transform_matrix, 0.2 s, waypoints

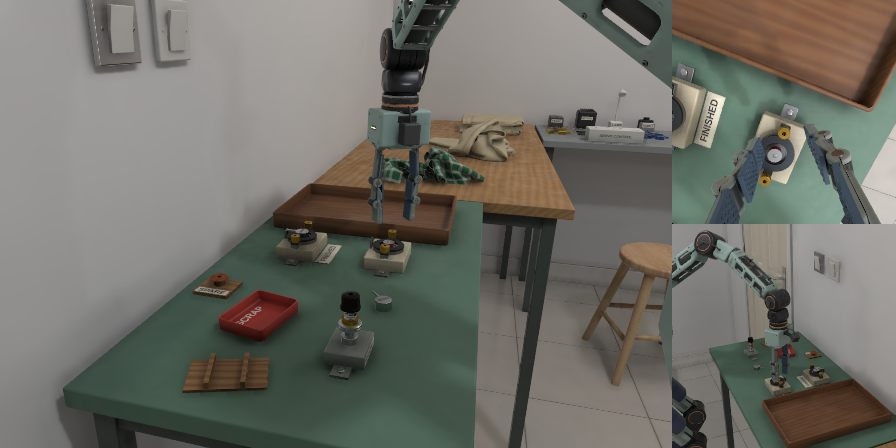R 503 -356 89, 1 0 -100, -69 -72 -1, 52. Camera 208 522 388, 40 -85 -34, -90 -43 1
matrix: 0.721 -0.693 0.009 0.503 -0.693 -0.721 0.004 -0.356 0.004 -0.009 -1.000 0.089; gripper: 0.052

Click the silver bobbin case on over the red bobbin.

matrix: 0.738 -0.674 0.024 0.500 -0.674 -0.739 -0.011 -0.346 0.026 -0.008 -1.000 0.089
